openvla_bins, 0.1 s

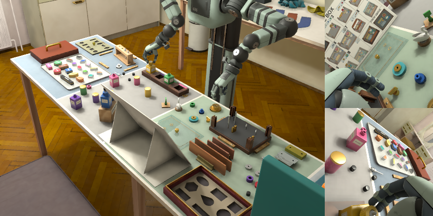R -65 -258 1919, -2 83 55, -99 -8 8, 22, tips 10 20 105, 20 54 106, 5 56 105, -8 37 47. L 260 -58 1586, 1 83 56, 78 -35 52, 51, tips 12 -8 104, 20 -70 105, 6 -71 106, -8 -34 56. Base. Camera 942, 0 -83 -56

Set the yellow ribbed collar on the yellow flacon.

128 128 128 128 103 111 115 128 128 128 128 128 128 128 128 128 128 127 130 128 128 128 128 128 128 162 128 128 128 128 128 128 128 128 128 128 128 128 128 128 128
